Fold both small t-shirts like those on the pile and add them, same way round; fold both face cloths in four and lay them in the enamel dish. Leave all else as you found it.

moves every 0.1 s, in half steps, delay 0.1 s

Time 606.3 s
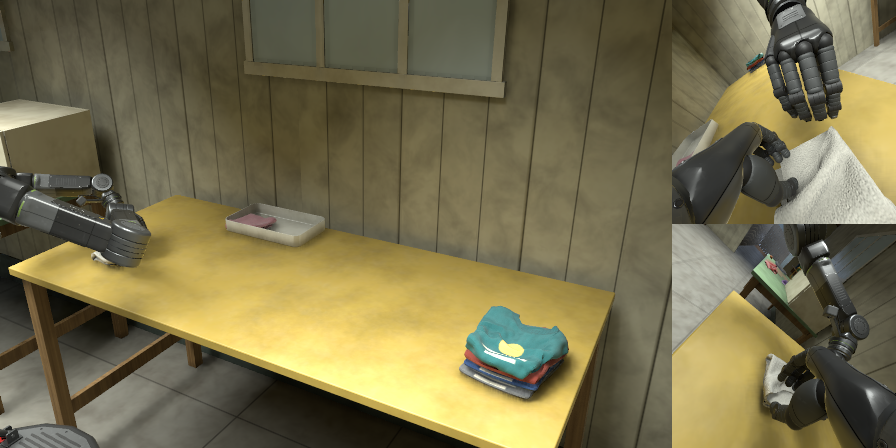C523 R321709688495596529430476567030t515524625i521569626m504569625r488570621l473572609e372658590 L327719714508598483414515549030t515476624i521431626m504431625r487430622l473429609e234660709

L508498497
L506498497
L506498497
L504496498
hold
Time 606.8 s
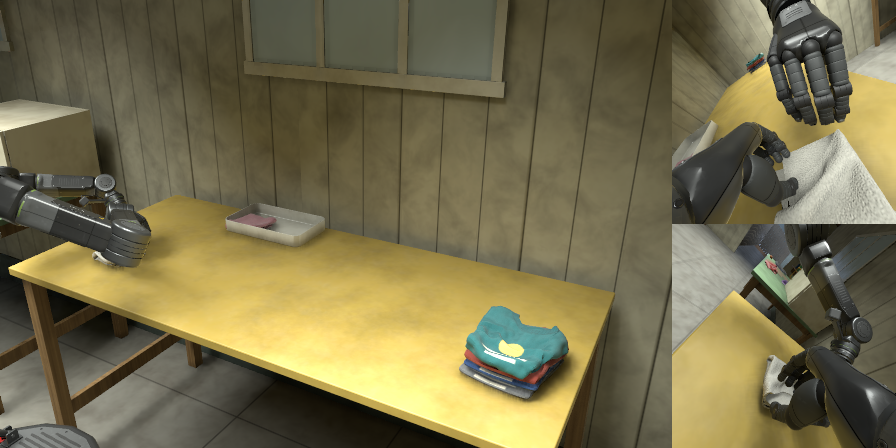C523 R321709688495596529430476567030t515524625i521569626m504569625r488570621l473572609e372658590 L329719714508598483415515550030t515476624i521431626m504431625r487430622l473429609e236660708

hold
hold
R499492496500504500500 L496490499t500502500i500497500m500498500r500497500l500497500
R503488492498510500500 L496478499e491488511
R507486489496514501500 L496470499500498498500t500502500m500498500r500498500e488486514
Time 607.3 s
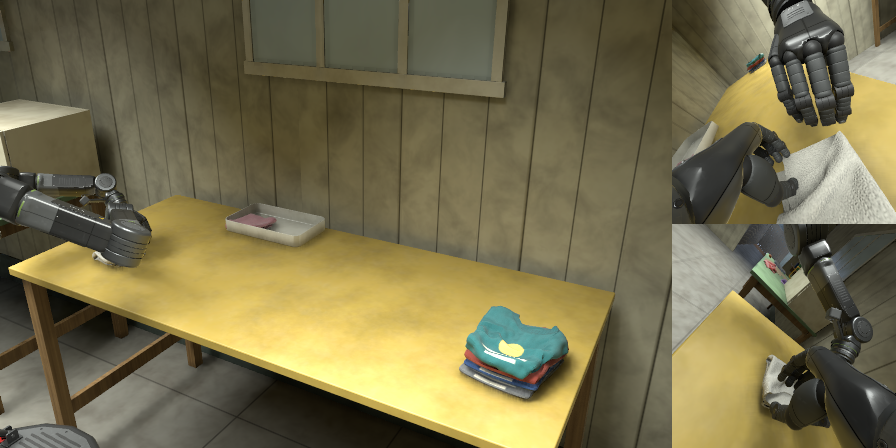C523 R321708688495596529432476570030t515524625i521569626m504569625r488570621l473572609e373657589 L329717713508598483414515550033t515477624i521429626m504429625r487428622l473426609e235659709

R508486487496516502500 L496468497e487488512
R510484485496518502500 L496470497499500496500e487492510
R510484485494518503500 L496476497501500496500
R512484484494520503500 L492482497501500496500
R514484482494524503500 L484486498501500496500
